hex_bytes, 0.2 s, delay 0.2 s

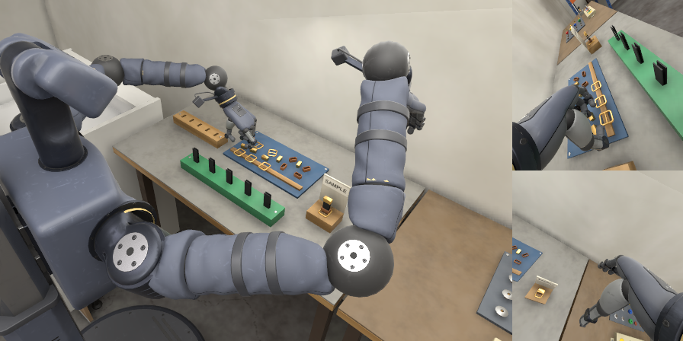R 282 469 657, 0 100 0, 73 0 68, 96, tips 15 -12 123, 21 106 124, 4 106 125, -13 107 122, -28 104 102. L -25 759 984, 0 100 0, -82 0 57, 24, tips 16 -20 106, 17 -74 107, 6 -43 74, -10 -40 66, -22 -39 60. Base. Camera 802, 2 66 75, 100 -3 0

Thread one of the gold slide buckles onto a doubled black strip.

8008008008008008000008008008008008008008008008008008008008008008007FD800868800800800BF1800800800800800800800800800800800800800800800800800800
